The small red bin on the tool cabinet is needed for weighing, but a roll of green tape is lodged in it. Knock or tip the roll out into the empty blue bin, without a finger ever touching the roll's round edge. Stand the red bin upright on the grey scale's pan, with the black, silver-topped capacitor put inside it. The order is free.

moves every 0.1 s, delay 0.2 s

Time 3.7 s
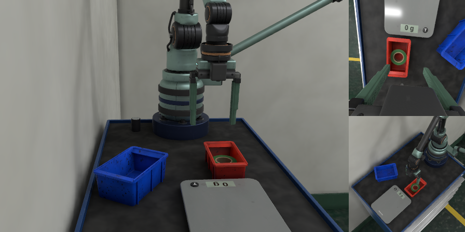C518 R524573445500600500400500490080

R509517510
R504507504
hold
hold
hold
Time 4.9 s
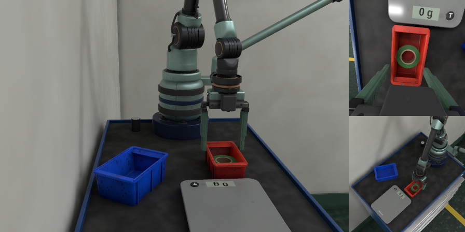C518 R528589450500600500400500490080

R500507500
hold
hold
R500500500500500500460
R500500500500500500460
R500500500500500500460
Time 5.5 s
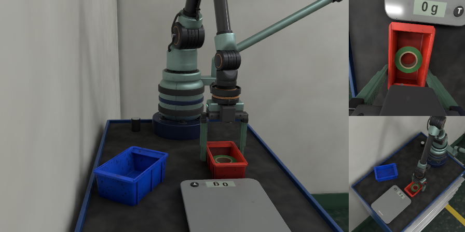C518 R528594450500600500400500490080

R500500500500500500460
R500499500500500500490
R500493500500500500490
R500486499500500500490
R501478495500499500500
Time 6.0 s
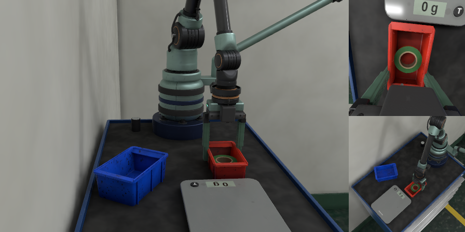C518 R528593450500600500400500490069

R501473487
R502481469500499500500
R504492452500498500500
R502498444500497500500
R500499442499497500500
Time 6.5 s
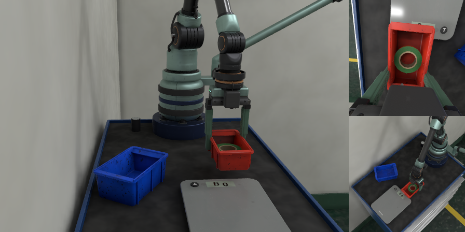C518 R529583437500600501401500488069

R498499442499497500500
R495499442499497500500
R493500443499497500500
R492502449
R494508467499499500500
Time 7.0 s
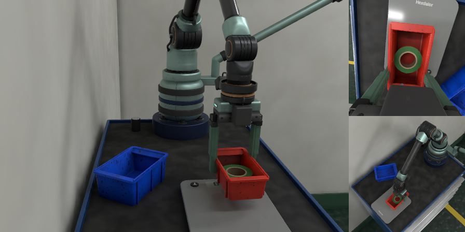C518 R528583409500600501401500483069

R497513486
R499510495
hold
R501500500
hold
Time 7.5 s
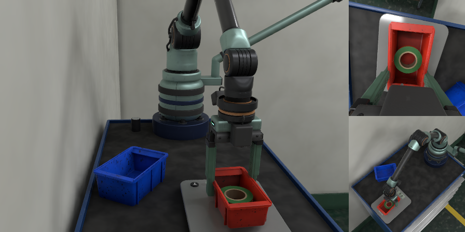C518 R525587397500600501402500482069

hold
hold
R500502500
R500505500
R500506500
R500505500499500500511
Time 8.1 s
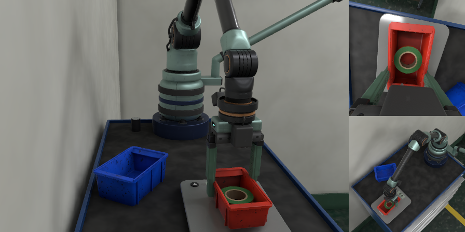C518 R526588398500600501402500482069

R500503500
hold
hold
hold
R500500500495500499500
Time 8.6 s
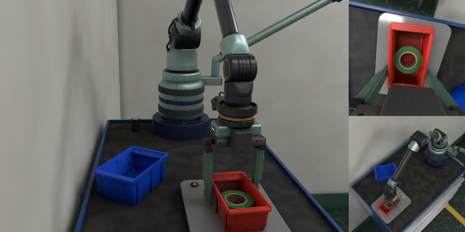C518 R526590398500600500402500482080

R500499499488500498500
R500498497481500496500
R500498496475500495500
R501497497472500495500
R501495497471500495500
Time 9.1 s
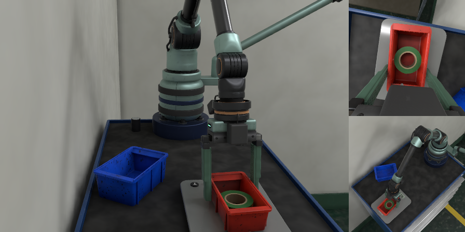C518 R526589397504598479402500482080

R501494497471500494500
R500493497471500494500
R500493497471500495500
R500492497472500495500
R501493499478500496500
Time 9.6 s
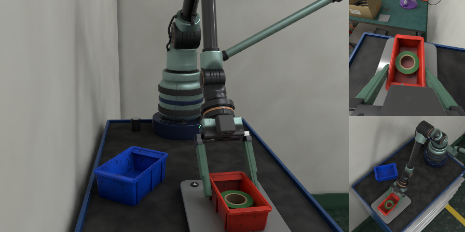C518 R526587396513572432402500482080

R501494499484500497500
R500496499491500498500
hold
R500499500499500500500
hold
